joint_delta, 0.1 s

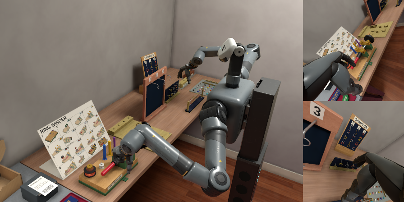R joints 72 117 -85 104 -97 46 -137, 501 -501 215, 1 1 -100, 86 -50 1, 96, tips 17 -11 122, 29 104 124, 6 105 125, -13 40 67. L joints -35 53 53 125 93 -86 -29, 337 500 210, -1 0 -100, -87 49 1, 39, tips 17 -8 124, 27 -84 125, 6 -43 75, -13 -40 67. Torso joints 655. Base. Camera -242 1338 1069, 42 -78 -47, -87 -50 4

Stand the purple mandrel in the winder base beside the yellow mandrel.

done
